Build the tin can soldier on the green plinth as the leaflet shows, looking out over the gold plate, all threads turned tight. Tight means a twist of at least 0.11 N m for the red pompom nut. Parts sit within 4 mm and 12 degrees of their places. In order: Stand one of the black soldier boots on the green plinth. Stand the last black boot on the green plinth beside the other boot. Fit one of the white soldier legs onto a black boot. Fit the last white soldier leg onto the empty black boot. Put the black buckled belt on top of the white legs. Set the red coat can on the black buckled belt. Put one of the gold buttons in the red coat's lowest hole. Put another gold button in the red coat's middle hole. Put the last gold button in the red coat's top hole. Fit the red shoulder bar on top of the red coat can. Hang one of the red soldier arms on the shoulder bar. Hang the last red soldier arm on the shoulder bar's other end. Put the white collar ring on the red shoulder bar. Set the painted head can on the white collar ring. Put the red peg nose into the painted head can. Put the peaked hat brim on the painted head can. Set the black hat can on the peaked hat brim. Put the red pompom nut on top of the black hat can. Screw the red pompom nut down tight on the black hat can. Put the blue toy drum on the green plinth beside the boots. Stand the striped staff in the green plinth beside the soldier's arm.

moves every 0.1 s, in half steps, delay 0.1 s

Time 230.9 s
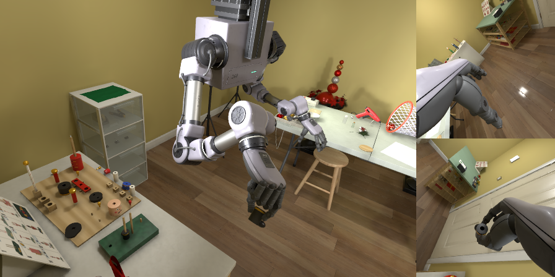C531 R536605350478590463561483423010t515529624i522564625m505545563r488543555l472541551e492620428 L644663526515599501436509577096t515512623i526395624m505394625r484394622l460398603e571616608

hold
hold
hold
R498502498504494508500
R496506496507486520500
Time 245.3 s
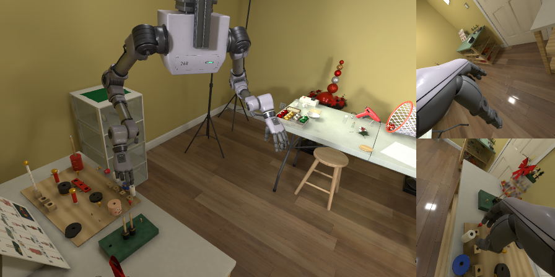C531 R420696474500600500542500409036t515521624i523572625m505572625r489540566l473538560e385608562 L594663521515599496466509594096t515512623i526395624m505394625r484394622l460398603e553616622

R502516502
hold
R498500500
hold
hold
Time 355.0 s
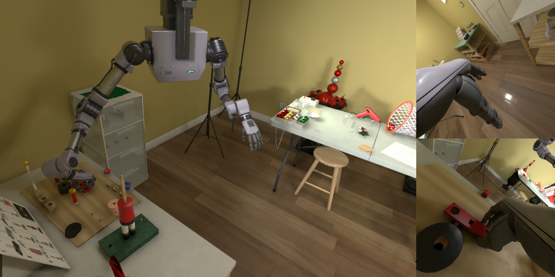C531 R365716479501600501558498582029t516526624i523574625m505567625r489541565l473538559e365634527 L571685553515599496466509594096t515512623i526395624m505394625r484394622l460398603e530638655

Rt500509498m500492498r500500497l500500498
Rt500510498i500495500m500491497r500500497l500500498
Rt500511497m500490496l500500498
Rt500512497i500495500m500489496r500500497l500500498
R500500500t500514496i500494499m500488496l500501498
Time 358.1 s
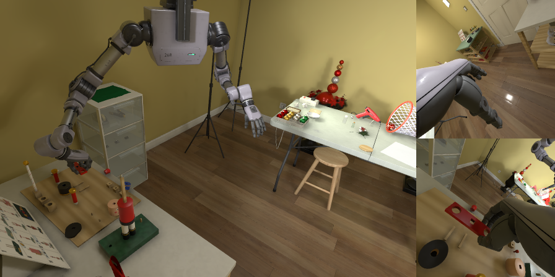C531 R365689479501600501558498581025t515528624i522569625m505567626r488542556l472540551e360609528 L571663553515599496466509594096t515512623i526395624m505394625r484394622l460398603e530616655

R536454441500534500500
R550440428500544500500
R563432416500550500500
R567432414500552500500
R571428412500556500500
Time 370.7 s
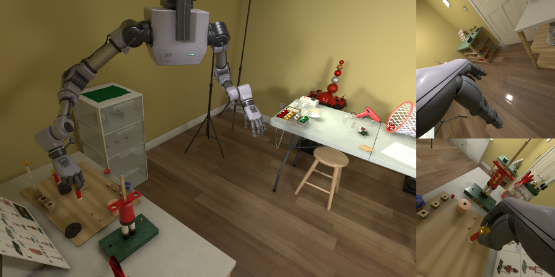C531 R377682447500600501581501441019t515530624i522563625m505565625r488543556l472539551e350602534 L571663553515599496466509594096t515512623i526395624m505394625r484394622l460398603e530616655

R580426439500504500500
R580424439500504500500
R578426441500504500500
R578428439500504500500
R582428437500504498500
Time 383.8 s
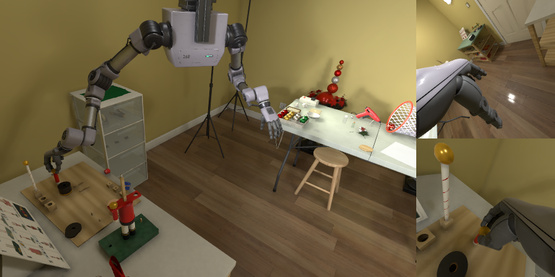C531 R328699487492598480406500535020t515529624i522564625m505566625r489540565l473538558e372605554 L593663552515599496466509594096t515512623i526395624m505394625r484394622l460398603e553616654

Ri499489497m500489496r500500497l500500498
Rl500500498
Rt503519494r500500497l500500498
hold
R500496500r500501497l500501498
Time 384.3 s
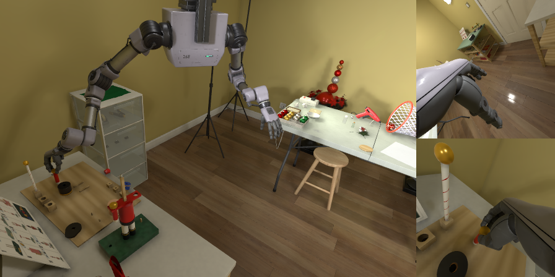C531 R328699487492598480406500535019t515530624i522563625m505565625r489541560l473538555e372606554 L593663552515599496466509594096t515512623i526395624m505394625r484394622l460398603e553616654

R498478500
R500456496
R509426482500498500500m500491497r500501499l500501498
R523406467500496498500
R550406452502496498500
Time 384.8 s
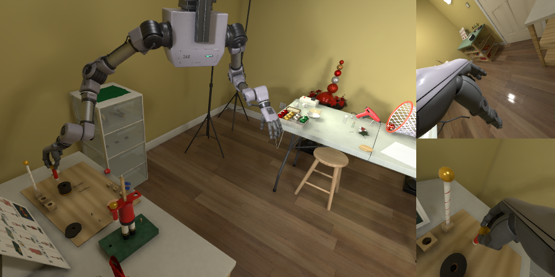C531 R329687485492598480406500534019t515530624i522563625m505565625r488542557l472539552e360588551 L594663552515599496466509594096t515512623i526395624m505394625r484394622l460398603e553616654

R578422443502496498500
R598436437500496498500
R602444435500496500500
R606452436502496500500
R608456436500496500500
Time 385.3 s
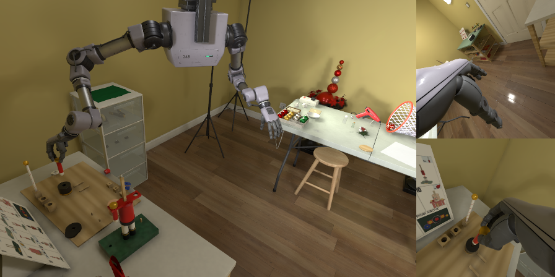C531 R351668469493598480405500530019t515530624i522563625m505565625r488542556l472540551e361588542 L593663552515599496466509594096t515512623i526395624m505394625r484394622l460398603e553616654

R610460436500496500500
R610464436500496500500
R616468436
R616468436500496500500
R618470438500496500500
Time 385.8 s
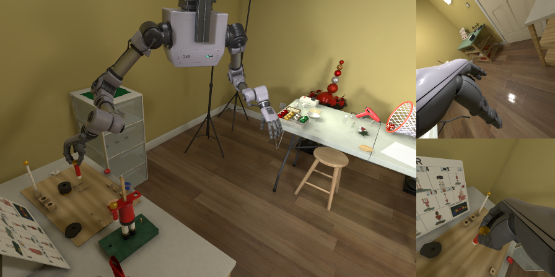C531 R381657452494598480404500527019t515530624i522563625m505565625r488542556l472540551e393619532 L593663552515599496466509594096t515512623i526395624m505394625r484394622l460398603e552616653

R616472438498496500500
R618472440
R616472442500496500500
R618472442
R616472446500496500500
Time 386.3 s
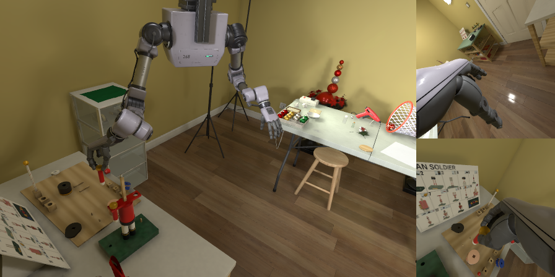C531 R409650437495598480403500524019t515530624i522563625m505565625r488542556l472540551e423625518 L593663552515599496466509594096t515512623i526395624m505394625r484394622l460398603e552616654

R614470450
R606472456498498500500
R589476463498498500500
R567484474500498500500
R536498487
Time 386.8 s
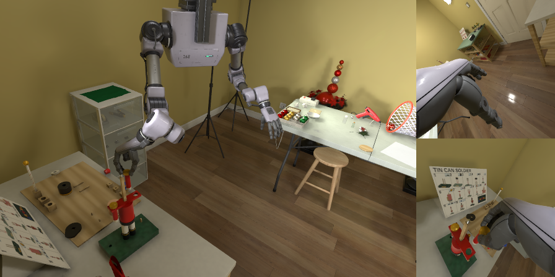C531 R440642424495598480402500522019t515530624i522563625m505565625r488542556l472540551e454615505 L594663552515599496466509594096t515512623i526395624m505394625r484394622l460398603e553616654

R510512496
R498514502
hold
R500500500
hold
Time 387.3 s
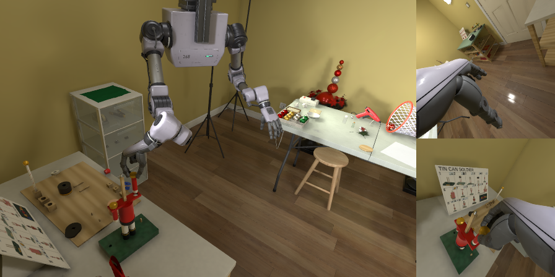C531 R443644423495598480402500521019t515530624i522563625m505565625r488542556l472540551e455615505 L593663552515599496466509594096t515512623i526395624m505394625r484394622l460398603e553616654

hold
R500502498
R500504494504500502500
R502508494506500502500
R502510496
R500512500
R500512502
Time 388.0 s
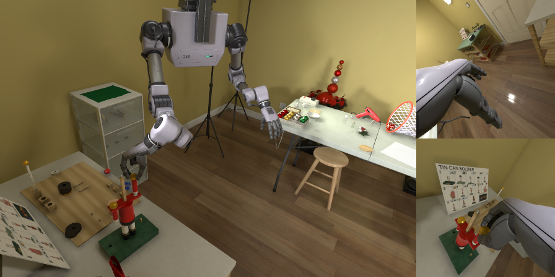C531 R443645422495598483402498521019t515530624i522563625m505565625r488542556l472540551e456614503 L594663552515599496466509594096t515512623i526395624m505394625r484394622l460398603e553616654

R500510500
R500512500
R500508500
hold
R500500500
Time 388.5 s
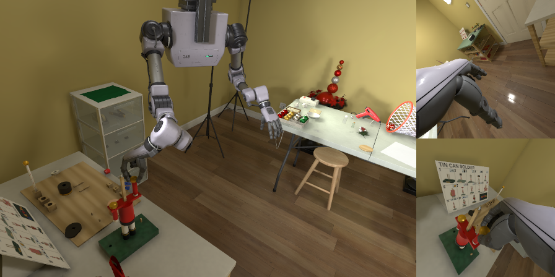C531 R443648422495598482402498521019t515530624i522563625m505565625r488542556l472540551e455614504 L593663552515599496466509594096t515512623i526395624m505394625r484394622l460398603e553616654

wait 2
R500520500t501519494i499489496m500490496r500501499l500501500
R500542500
R500558500
R500562500
R500550500
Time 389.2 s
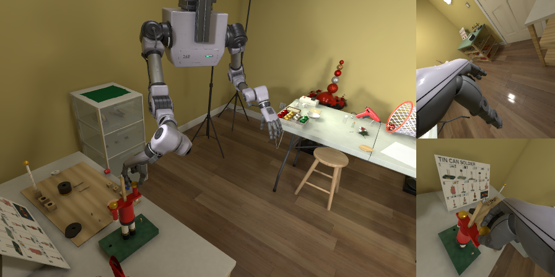C531 R443656422494598483402498521019t514530624i522563625m505565625r488543555l472540551e455615505 L593663552515599496466509594096t515512623i526395624m505394625r484394622l460398603e553616654

R502534500
R502516500
hold
hold
hold
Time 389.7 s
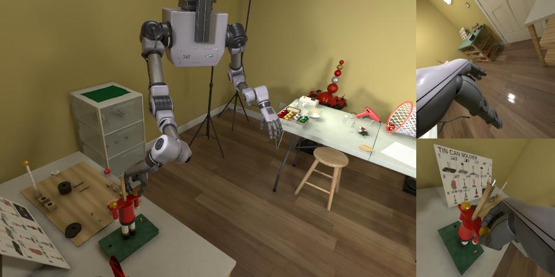C531 R443664422495598482402498521019t514530624i522563625m505565625r488543555l472540551e456615505 L593663552515599496466509594096t515512623i526395624m505394625r484394622l460398603e553616654

hold
Rt501510497i500495498m500495498
Rt500501500i500499500m500499500
Rt500499500i500501500m500501500
hold
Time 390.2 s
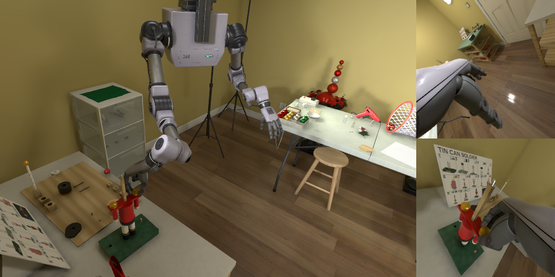C531 R443664422495598482402498521022t514528625i522564625m505565625r488543555l472540551e456615505 L593663552515599496466509594096t515512623i526395624m505394625r484394622l460398603e553616654

Ri500501500m500501500
Rt500500499i500501500m500501500
Rt500496500i501505500m500505500r500500501
Rt501491500i501509500m500509500r500498505l500498504
Rt501493500m500507500r500499505l501497505
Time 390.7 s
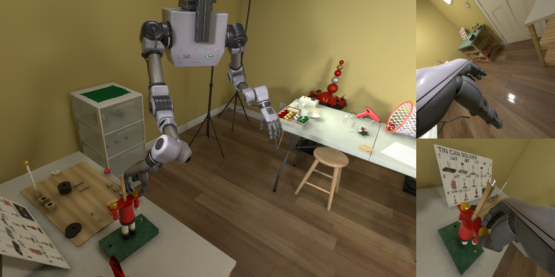C531 R443664422495598482402498521032t514523624i522569625m505571625r488543557l472540552e456615505 L593663552515599496466509594096t515512623i526395624m505394625r484394622l460398603e553616654

Rt501497500m500502500r500499505l501498506
Ri500501500r500499505l500499504
Rr500499504l500500503
R500494504r500499503
R502480510r500499502
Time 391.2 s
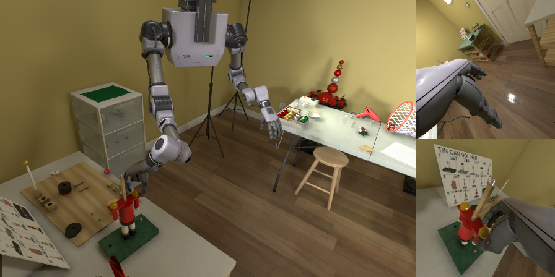C531 R443663422495598482402498521038t515520624i523574625m505573625r489541565l473538559e455615505 L593663552515599496466509594096t515512623i526395624m505394625r484394622l460398603e553616654

R503468518
R505460522
R503468518
R502486508
hold
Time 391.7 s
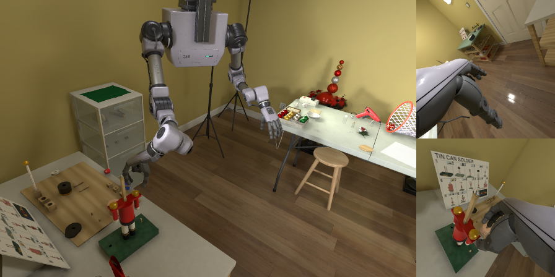C531 R444656427495598482402498521038t515520624i523574625m505573625r489540566l473538559e455618509 L593663552515599496466509594096t515512623i526395624m505394625r484394622l460398603e553616654

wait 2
Rt500497501i501504501m500496498
Rt499487502i501515502m500483487
Rt500476500i502522501m500472467
Rt500473498i502522499m500477459
Rt501481497i502516497m500490467
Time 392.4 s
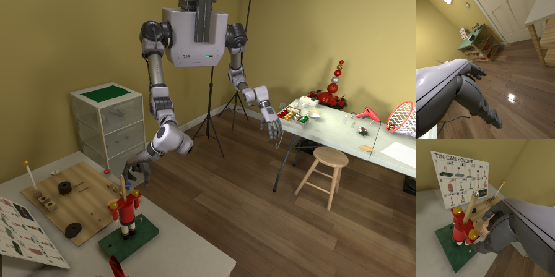C531 R444656427495598482402498521049t515507626i524589627m505554609r489540566l473538559e455618509 L593663552515599496466509594096t515512623i526395624m505394625r484394622l460398603e553616654

Rt500490498m500497486
Rm500499494
Rm500500497
Rm500501497 B499499501
B496494505
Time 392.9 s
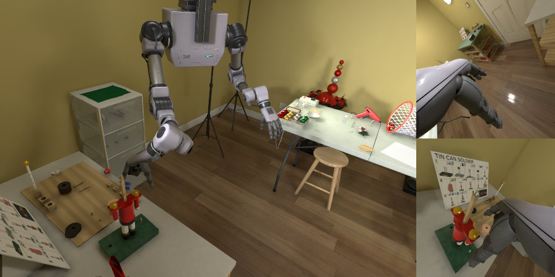C531 R444656427495598482402498521069t515488623i525600626m505543576r489540566l473538559e455618509 L593663552515599496466509594096t515512623i526395624m505394625r484394622l460398603e553616654

B490486513
B482476522
B476466531
B471457538
B467451544
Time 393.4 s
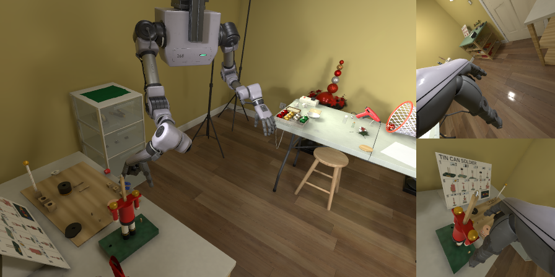C531 R443656427496598482401498514069t515488623i525600626m505544574r489540566l473538559e445618510 L582663563515599497459509591096t515512623i526395624m505394625r484394622l460398603e529616663

B464449547
B463447549
B465449546
B467451544
B471457539
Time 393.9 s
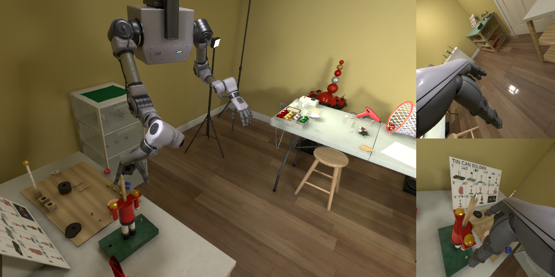C531 R438656427499598482400498496069t515488623i525600626m505544574r489540566l473538559e426618509 L550663586515599499444509582096t515512623i526395624m505394625r484394622l460398603e482616675

B475464533
B481473525
B488482517
B495492508
hold
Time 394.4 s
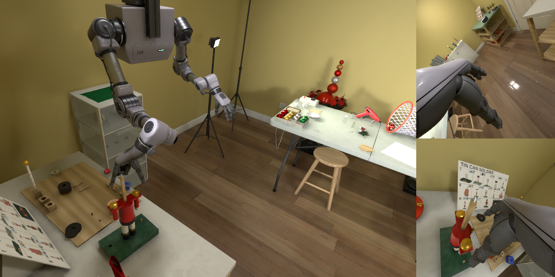C531 R435656427501598482401498486069t515488623i525600626m505544574r489540566l473538559e417618508 L532663596515599501436509576096t515512623i526395624m505394625r484394622l460398603e458616677

hold
hold
hold
hold
R482508505t500503501i500499500
